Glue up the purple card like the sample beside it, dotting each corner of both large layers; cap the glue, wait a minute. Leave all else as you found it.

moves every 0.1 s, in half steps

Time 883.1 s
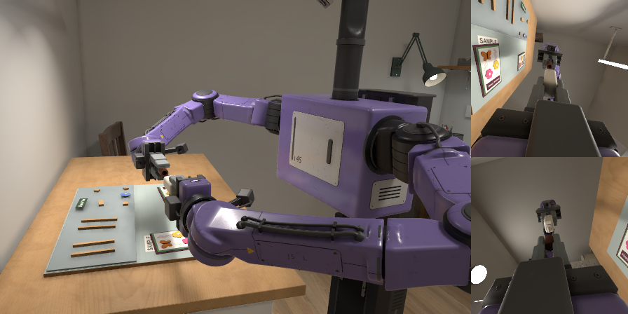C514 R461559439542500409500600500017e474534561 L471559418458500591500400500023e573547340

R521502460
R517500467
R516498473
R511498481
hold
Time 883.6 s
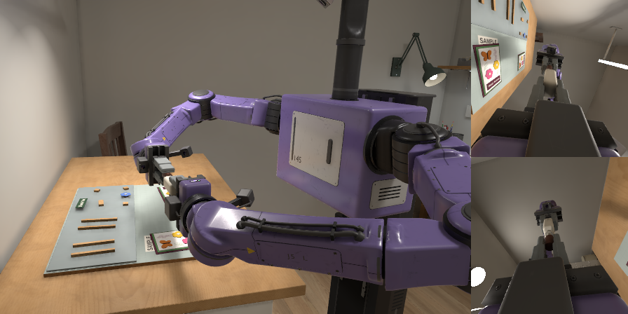C514 R465559432542501409500600501017e472534556 L471559418458500591500400500023e573547340

hold
hold
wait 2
R502500498
R504500494
R505500490
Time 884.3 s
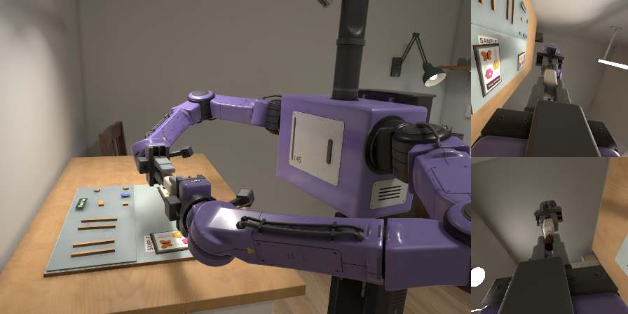C514 R465559431542501409500600501017e472534556 L471559418458500591500400500023e573547340

R505500488
R505500486
R505500488
R507500487
R509500485
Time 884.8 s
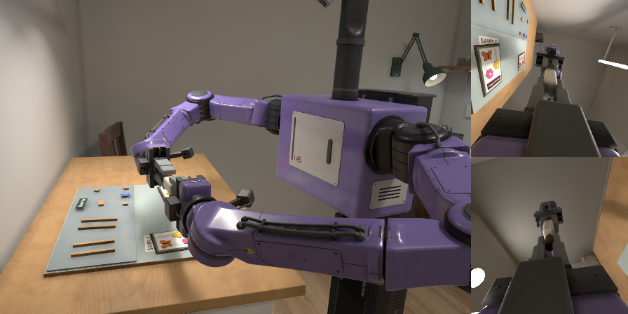C514 R466559429542501409500600501017e471534554 L471559417458500591500400500023e573547340

R511500483
R513500481
R512500479
R514500479
R516498477
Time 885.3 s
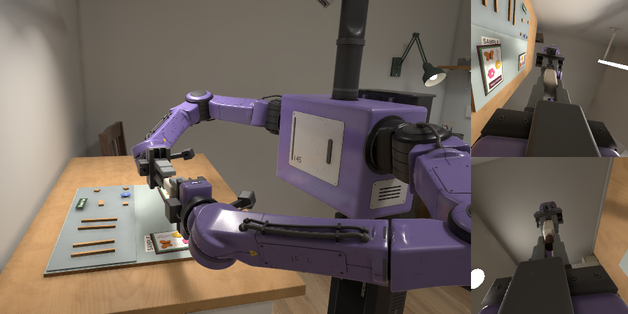C514 R466559427541501409500600501017e470534553 L472559416458500591500400500023e574547340

R518498474
R520498472
R500500502500500500500 L500500500500500500500
R502500506
hold
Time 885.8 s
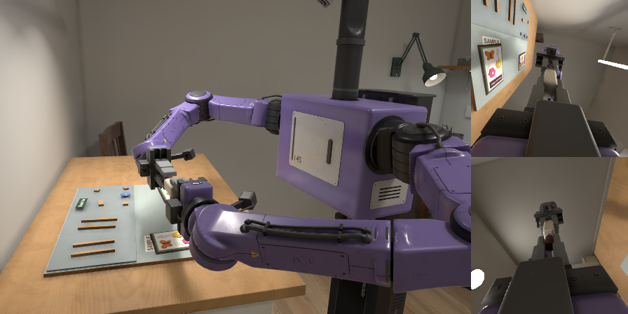C514 R467559426541500409500600500017e470534553 L472559415458500591500400500023e574547340

hold
R502500502500498500500
hold
hold
R502498504
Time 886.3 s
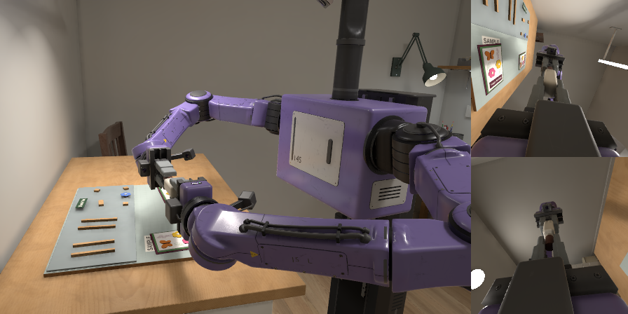C514 R467559427541500409500600500017e470534553 L472559415458500591500400500023e574547340

R503498508498496500500
hold
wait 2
L500500500500500500500
hold
hold
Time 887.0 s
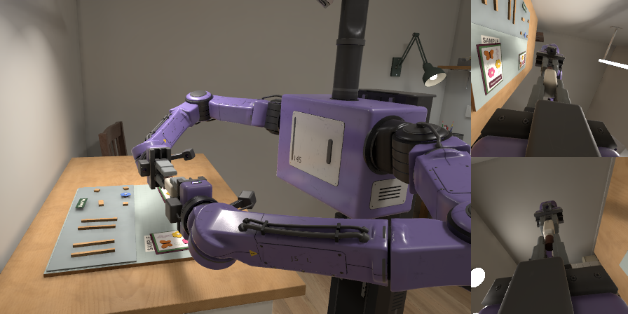C514 R467559427542500409500600500017e470534553 L472559416459500591500400500023e574547340

hold
L500500500
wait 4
L500500500500500500517
hold
hold
hold
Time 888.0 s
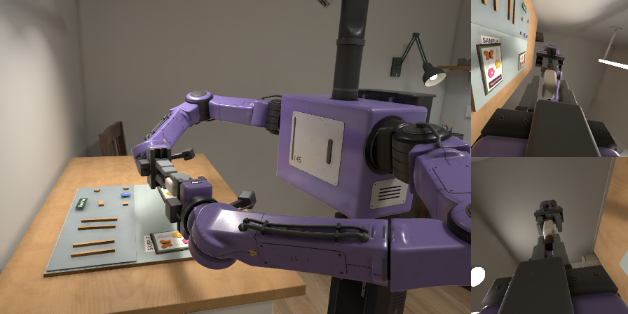C514 R467559428543500410500600500017e470534553 L472559416458500591500400500040e574547340

L504500494
L506500479500498500500
L517500457
L529500433
R498500504504500500500 L539498413
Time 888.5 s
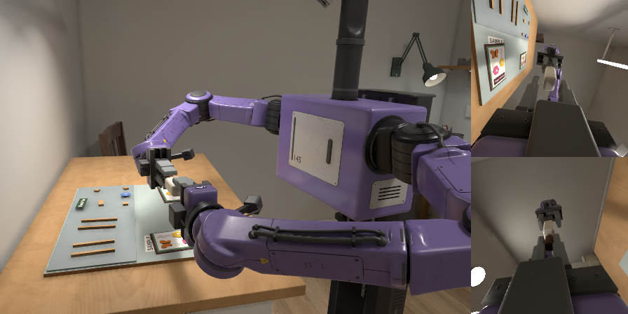C514 R467559428543500410500600500017e470534553 L475559409458500591500400500040e578546339

R493502515510502501500 L548498400
R485506533522506504500 L552498396500500500540
R473512560537512507500 L552498398500500500540
R463516583551516508500 L545498410500500500540
R454518602563520509500 L535498433500502500516
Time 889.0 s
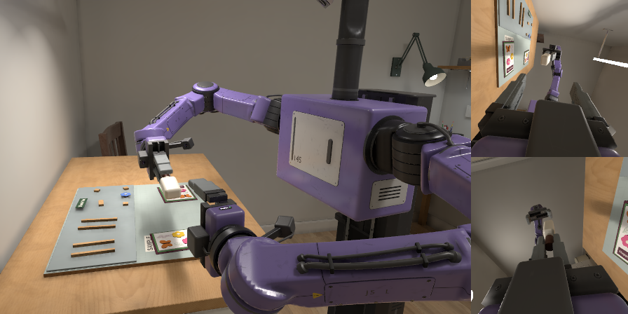C514 R463561436537517409498598518017e475527560 L484559389457500590499400500088e590543338

R451520610569520509500 L521498456
R449520616571520508500 L510498479
R447520619573520508500 L503500492500500500500
R448520621573522510500
R448518625575522510500
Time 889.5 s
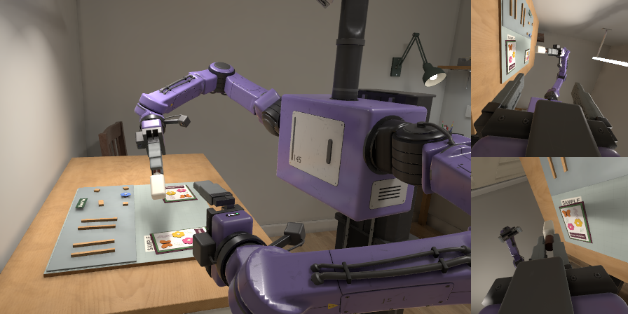C514 R452566462520566428499574567017e486510568 L487559384458500591500400500094e593542338

R448516627575522510500e543416487
R448514629575522510500e538416473
R446514629575522512500e535416459
R448514629573522512500e530418447
R450514628573522510500e523424436
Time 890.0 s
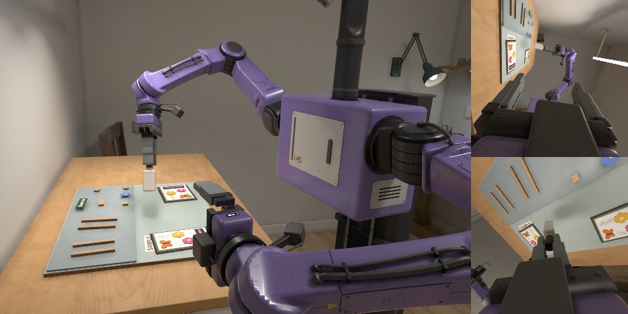C514 R441569489506595469508531595017e495493564 L487559384458500591499400500094e593542338

R455522616565520509500
R465536591553516506500
R475552562535510505500
R487564537522506502500
R493564519e474510482
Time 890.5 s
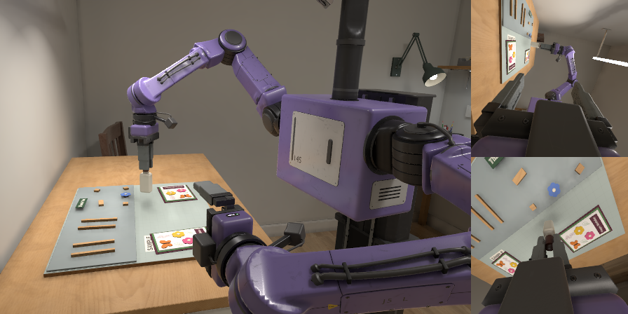C514 R435578505500600498517501599017e494486553 L487559384458500591499400500094e593542338

R499558508e477514490
R500544502e482514497
Re490508499
hold
hold
hold
